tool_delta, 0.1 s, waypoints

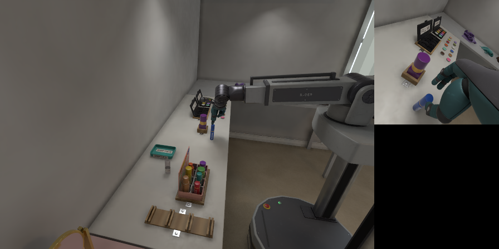R 160 485 1002, -10 99 3, 21 0 98, 37, tips 15 22 122, 24 74 123, 7 73 123, -8 31 78, -18 32 70. Base. Camera 1391, 1 46 89, 100 -2 0

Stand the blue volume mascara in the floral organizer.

R497499512499501500501t500500500r500500500l500500500 B500500500
